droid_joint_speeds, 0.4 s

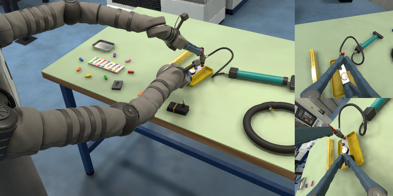R joints 60 -8 -67 37 -128 25 -154, 765 190 46, 61 61 -51, 30 -77 -56, 0. L joints 81 28 -97 63 -144 47 -138, 840 219 116, 74 -2 -67, -5 -100 -2, 0. Camera 164 -892 915, 28 73 -63, 91 -41 -8

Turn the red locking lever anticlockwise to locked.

[0.00, -0.02, 0.00, -0.06, 0.08, -0.02, -0.08, 1.00, 0.00, -0.06, 0.01, -0.14, 0.11, -0.04, -0.10, 1.00]
